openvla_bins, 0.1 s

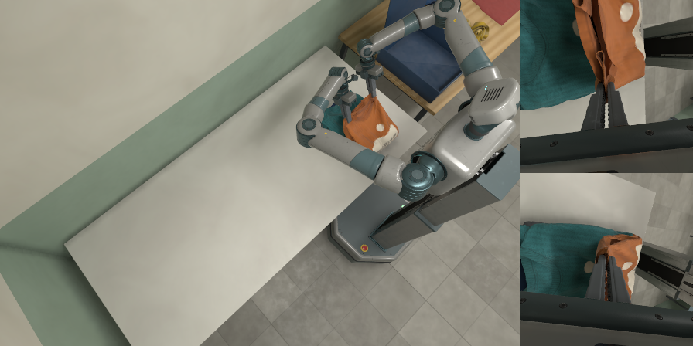R 577 -404 1667, 35 65 67, 57 42 -71, 5. L 440 -268 1627, 35 65 67, 58 41 -71, 6. Base. Camera 2425, -1 -35 -94

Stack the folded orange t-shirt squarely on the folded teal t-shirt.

124 126 134 127 129 128 8 125 126 133 128 129 128 10 128 128 128
